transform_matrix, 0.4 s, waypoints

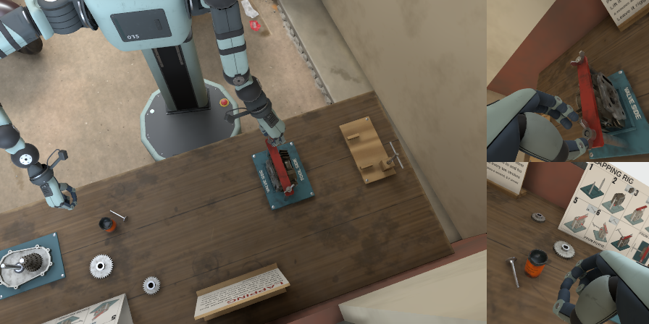R 538 -286 112, 0 37 -93, 100 -2 -1, 0, tips 14 33 90, 17 42 91, 6 37 57, -8 35 51. L 439 322 175, -2 0 -100, -75 -66 2, 23, tips 12 -22 104, 20 -57 105, 5 -57 105, -8 -34 55. Base. Camera 879 213 1335, -31 2 -95, 12 99 -2
right matrix: 0.020 1.000 -0.002 0.538 0.928 -0.018 0.372 -0.286 0.372 -0.009 -0.928 0.112; gripper: 0.000; thumb: 0.014 0.033 0.090; index: 0.017 0.042 0.091; middle: 0.006 0.037 0.057; ring: -0.008 0.035 0.051
left matrix: 0.661 -0.750 -0.020 0.439 -0.750 -0.661 -0.001 0.322 -0.013 0.015 -1.000 0.175; gripper: 0.023; thumb: 0.012 -0.022 0.104; index: 0.020 -0.057 0.105; middle: 0.005 -0.057 0.105; ring: -0.008 -0.034 0.055
base: 0.000 0.000 0.000

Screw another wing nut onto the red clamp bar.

right matrix: 0.020 1.000 -0.001 0.538 0.929 -0.018 0.371 -0.285 0.371 -0.008 -0.929 0.112; thumb: 0.015 0.036 0.089; index: 0.017 0.040 0.090
left matrix: 0.999 -0.043 -0.016 0.440 -0.043 -0.999 -0.001 0.323 -0.016 0.001 -1.000 0.154; middle: 0.005 -0.056 0.105
